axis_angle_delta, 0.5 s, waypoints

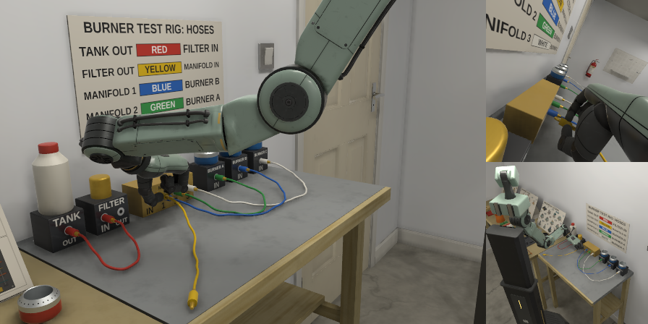R 562 -269 50, 3 -36 -93, -60 -75 27, 0, tips 22 42 128, 25 68 130, 8 54 76, -13 51 67. Base. Camera 304 675 383, 8 -96 -25, -100 -8 -2

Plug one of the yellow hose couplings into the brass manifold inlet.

position: 0.2 0.0 0.0; rotation: 0.26 -0.95 0.15 0.3; gripper: 0.0; thumb: 0.3 2.1 -1.2; index: 0.4 -2.2 -1.6; middle: 0.0 0.0 0.0; ring: 0.0 -0.1 0.0
base: 0.0 0.0 -0.1
